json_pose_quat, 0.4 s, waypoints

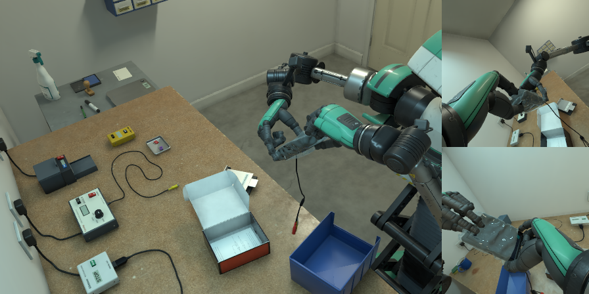R 499 -126 1229, 5 88 -47, 99 1 11, 50, tips 13 4 124, 14 95 125, 6 43 71, -10 41 63, -21 39 57. L 489 -59 1305, 15 -63 -76, -2 77 -64, 12, tips 14 -25 125, 25 -51 126, 7 -52 127, -10 -43 56, -22 -42 51. Camera 967 457 1862, -34 -69 -63, -85 52 -11
{"right": {"position": [0.499, -0.126, 1.229], "rotation": [0.330, -0.583, -0.629, -0.394], "gripper": 0.050, "thumb": [0.013, 0.004, 0.124], "index": [0.014, 0.095, 0.125], "middle": [0.006, 0.043, 0.071], "ring": [-0.010, 0.041, 0.063], "little": [-0.021, 0.039, 0.057]}, "left": {"position": [0.489, -0.059, 1.305], "rotation": [0.069, -0.034, 0.938, -0.337], "gripper": 0.012, "thumb": [0.014, -0.025, 0.125], "index": [0.025, -0.051, 0.126], "middle": [0.007, -0.052, 0.127], "ring": [-0.010, -0.043, 0.056], "little": [-0.022, -0.042, 0.051]}}

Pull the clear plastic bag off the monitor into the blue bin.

{"right": {"position": [0.497, -0.117, 1.240], "rotation": [0.330, -0.583, -0.629, -0.396], "gripper": 0.035, "thumb": [0.015, 0.008, 0.125], "index": [0.015, 0.092, 0.126], "little": [-0.022, 0.039, 0.057]}, "left": {"position": [0.489, -0.060, 1.304], "rotation": [0.068, -0.034, 0.938, -0.338], "gripper": 0.000, "thumb": [0.016, -0.047, 0.119], "index": [0.022, -0.041, 0.122], "middle": [0.006, -0.042, 0.122]}}
